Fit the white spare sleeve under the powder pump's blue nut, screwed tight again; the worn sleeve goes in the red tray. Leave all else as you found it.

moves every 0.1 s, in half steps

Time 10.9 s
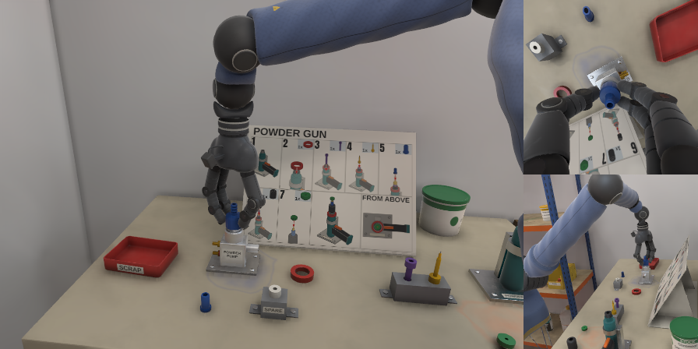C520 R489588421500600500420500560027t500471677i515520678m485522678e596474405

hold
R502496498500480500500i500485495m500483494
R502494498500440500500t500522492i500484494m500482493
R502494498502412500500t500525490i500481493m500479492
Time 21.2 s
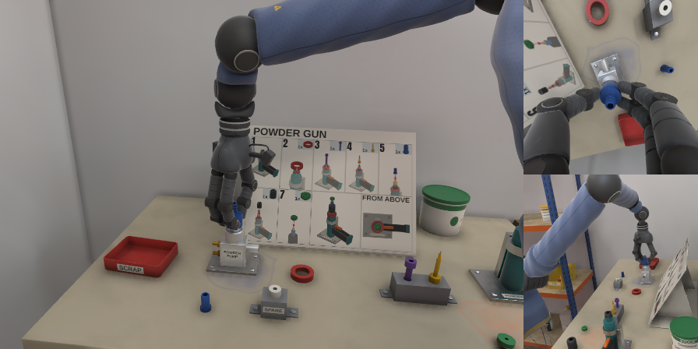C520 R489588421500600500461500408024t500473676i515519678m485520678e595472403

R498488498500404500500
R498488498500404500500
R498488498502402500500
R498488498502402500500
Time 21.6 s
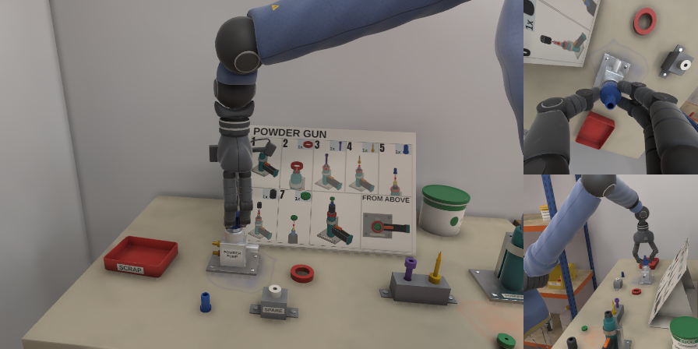C520 R489588421500600499531499405024t500473676i515519678m485520678e594467399

R498488498502404500500
R498488498502402500500
R496488497502402500500
R496488497502402500500
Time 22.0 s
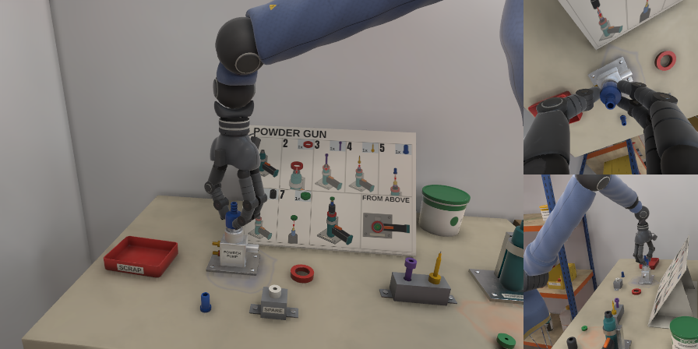C520 R489588421501600499586499450024t500473676i515519678m485521678e591462393

R498488498502400500500
R499488496502398500500
R499488496502398502500
R499488496500398502500e484476468
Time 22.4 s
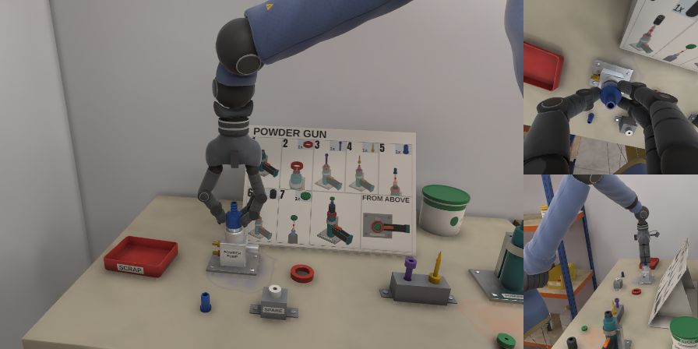C520 R489588422500600500598500522024t500474676i515519678m485521678e589456387

R499488496500398500500e478474467
R499488496502398500500e483480474
R499488496502400500500e494492491
R499488496500412500500e498500500
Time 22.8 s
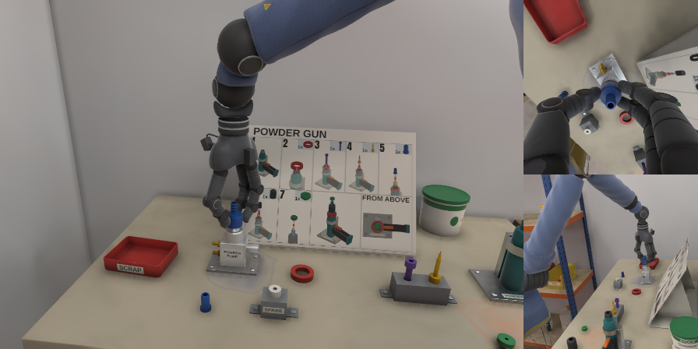C520 R489588421501600500556499583024t500474676i515519678m485521678e585451381

R498488498500448502500e501502504
R500488498500482502500e501502504
Re501504506
hold
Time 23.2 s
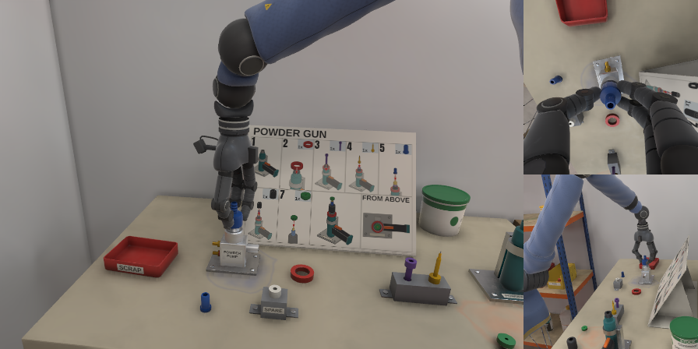C520 R489588422500600500535500594024t500473676i515519678m485521678e585451381

Rt500519493i500485495m500484494
Rt500506499i500496499m500495499
Rt500499500i500501500m500501500
Rt500498500i500502500m500502500
Rt500497499i500503499m500503499
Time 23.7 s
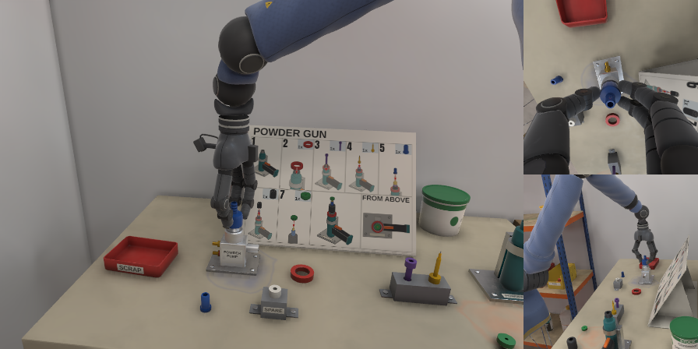C520 R489587422500600500535500594029t500471676i515522678m485523679e586451381

Rt500496499i500505499m500504499
Rt500494500i500510500m500510500
R501498496t500497500m500508500
Rt500500501m500505500
